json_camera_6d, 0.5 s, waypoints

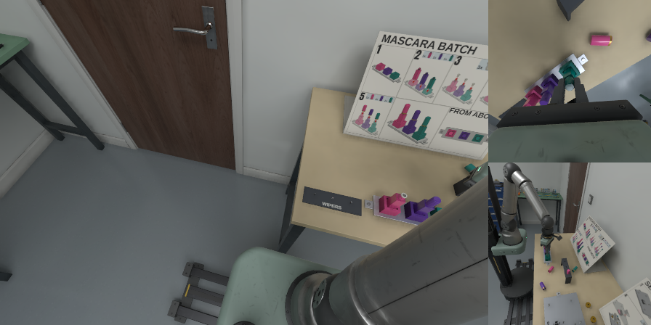R 517 105 538, 0 53 85, 69 61 -39, 18. Base. Camera 1458, 0 -53 -85
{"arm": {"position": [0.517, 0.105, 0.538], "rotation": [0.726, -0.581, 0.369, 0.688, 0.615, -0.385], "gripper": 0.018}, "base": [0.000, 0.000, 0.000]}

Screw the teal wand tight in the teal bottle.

{"arm": {"position": [0.517, 0.105, 0.538], "rotation": [0.725, -0.581, 0.369, 0.689, 0.615, -0.385], "gripper": 0.032}, "base": [0.000, 0.000, 0.000]}
